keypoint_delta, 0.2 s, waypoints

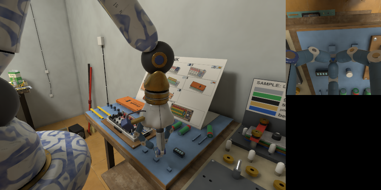R 34 277 320, 1 100 0, -14 0 99, 12, tips 0 -14 132, 12 7 132, -12 7 133. Base. Camera 1184, 0 33 94, 100 1 0

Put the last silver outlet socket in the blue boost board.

R489489520492501511508501488t500502499i497498498m503498498 B500500500
